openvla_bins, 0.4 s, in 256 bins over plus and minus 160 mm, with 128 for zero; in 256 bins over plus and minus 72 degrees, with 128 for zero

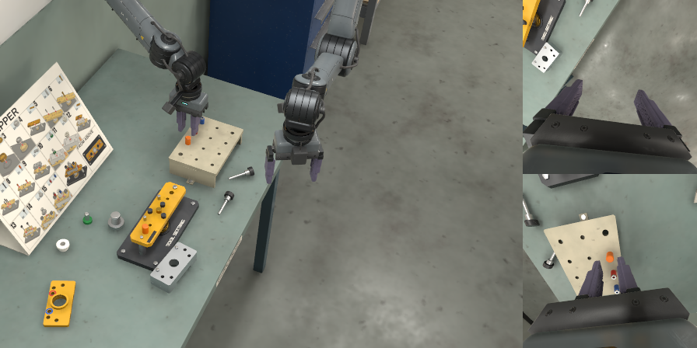R -202 -128 1977, -8 69 72, -93 -31 20, 28. L 68 2 1638, -8 69 72, 99 -5 16, 94. Base. Camera 1461, 8 -69 -72

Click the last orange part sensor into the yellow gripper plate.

126 147 148 128 128 128 77 128 128 128 128 128 128 255 128 128 128
